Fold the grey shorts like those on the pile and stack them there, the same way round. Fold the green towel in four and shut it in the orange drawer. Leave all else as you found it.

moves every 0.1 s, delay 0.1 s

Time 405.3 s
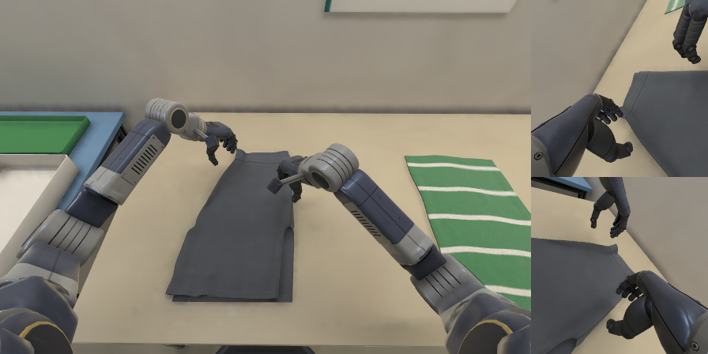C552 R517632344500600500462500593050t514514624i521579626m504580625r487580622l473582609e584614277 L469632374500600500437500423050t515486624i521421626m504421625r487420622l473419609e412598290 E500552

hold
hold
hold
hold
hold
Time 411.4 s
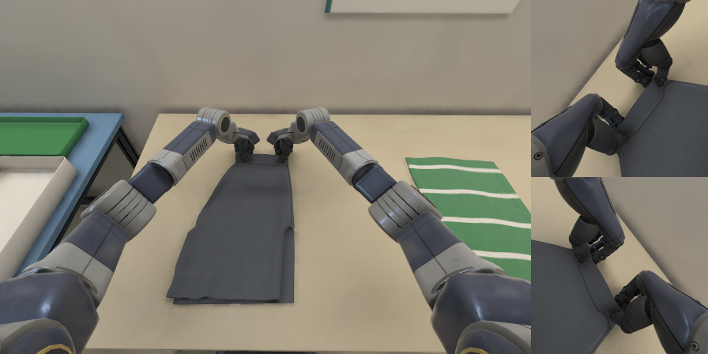C552 R514651392498600491454507589002t517531624i521548625m505548625r487547622l473549610e564595305 L484651391501600492455493411000t516467624i524452625m505451625r487452622l472451609e435594304 E500552

R501503498t502531488m500491496 L500501498t502470487i496516492m500509495
Rt502531487m500491496 Li496517492m500509496
R501503497t502532487 L499502498m501509496
L499502498t503470487i498519491
R502504497 Lm501510495
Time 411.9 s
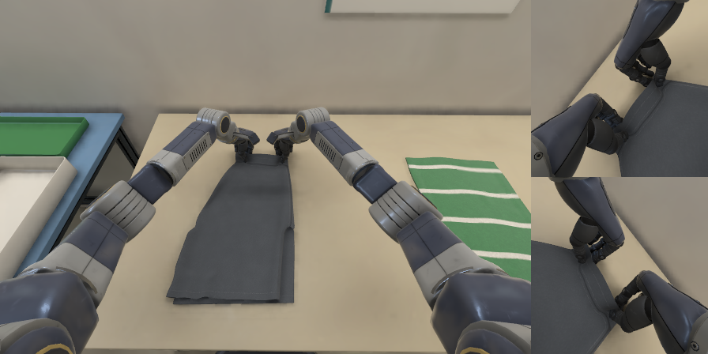C552 R513651391498600492454507589001t517531624i520547625m508547625r487547622l473549610e564595305 L484651391502600492455493411000t515466624i521451625m504452625r487452622l472451609e434595304 E500552

L499502497
R501504496 Lt503469487
L499502497
R502504496
L499502497t504469486
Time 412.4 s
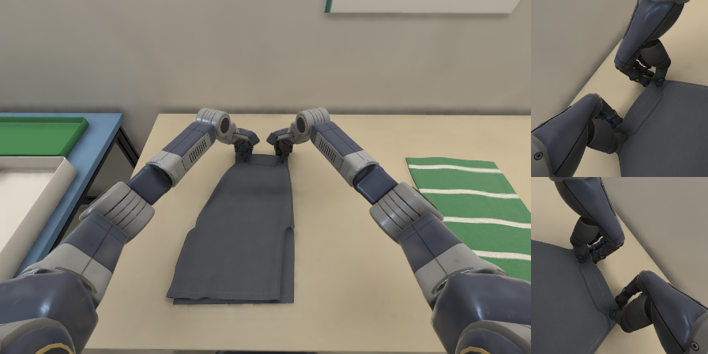C552 R513651391498600492454506589001t517531624i520547625m508547625r487547622l473549610e565595304 L484651390502600492455494411000t515466624i520451625m502453625r487452622l472451609e434595303 E500552

R502504496
L499502497
hold
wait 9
R502500497 L499499498
R502496496500500500500 L499494497e496496501
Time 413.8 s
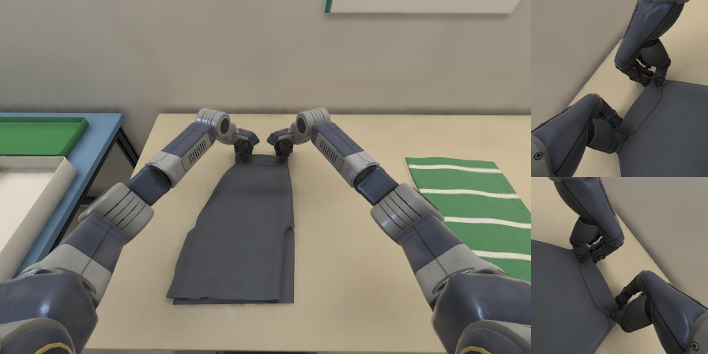C552 R513651391498600492454506589001t517531624i520547625m508547625r487547622l473549610e565596304 L484651390502600492455493411000t515466624i520451625m502453625r487452622l472451609e433595303 E500552

R502490495501500500500 L499488496501500500500
R501483494 L499482495
R501477493501501500500e510496500 L499477493501500499500
R501474492502500501500e511495500 L499473492502500499500
R501474490502500501500 L500473490502500499500
